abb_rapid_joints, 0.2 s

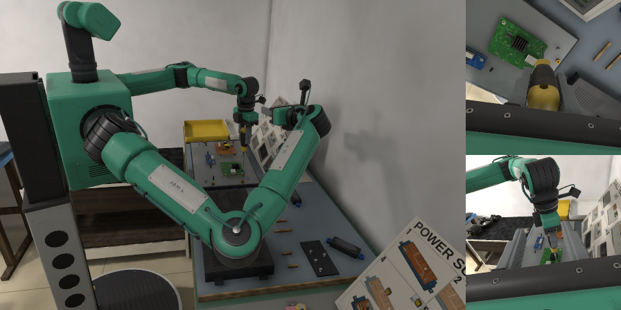R joints 50 61 -28 102 -38 67 -55, 562 -258 381, 8 99 -14, 100 -8 0, 49. L joints 94 9 -88 84 -87 92 79, 584 -66 198, 1 0 -100, 5 -100 0, 33. Torso joints 654. Base. Camera -14 -1014 684, 45 78 -45, 87 -49 3
T_ROB_R: MoveAbsJ [49.9,60.7,-28.3,101.6,-38.3,66.5,-55.4], vmax, fine, tool0;
T_ROB_R: g_MoveTo 49.5;
T_ROB_L: MoveAbsJ [93.6,8.6,-88.1,84.2,-87.3,92.3,78.6], vmax, fine, tool0;
T_ROB_L: g_MoveTo 32.7;
Set_torso [654.4];
Set_base [0.0,0.0,0.0];

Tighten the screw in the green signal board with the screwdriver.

T_ROB_R: MoveAbsJ [50.0,60.7,-28.4,101.6,-38.4,66.5,-55.3], vmax, fine, tool0;
T_ROB_L: MoveAbsJ [92.9,8.6,-87.8,84.3,-87.7,92.4,47.2], vmax, fine, tool0;
T_ROB_L: g_MoveTo 0.0;
